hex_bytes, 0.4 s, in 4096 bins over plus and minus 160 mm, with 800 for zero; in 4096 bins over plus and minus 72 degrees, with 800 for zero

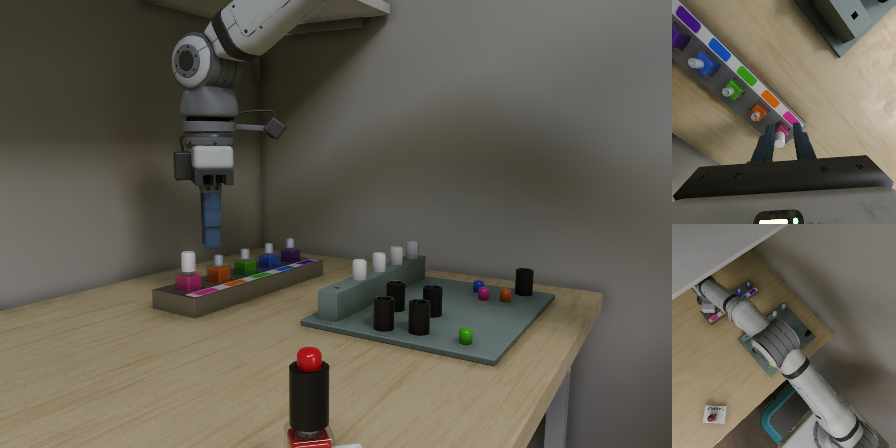R -165 129 754, 0 100 0, 31 0 -95, 25. Camera 225, 0 14 99, 100 -1 0

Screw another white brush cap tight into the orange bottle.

B3994F82E8067FB643C4A
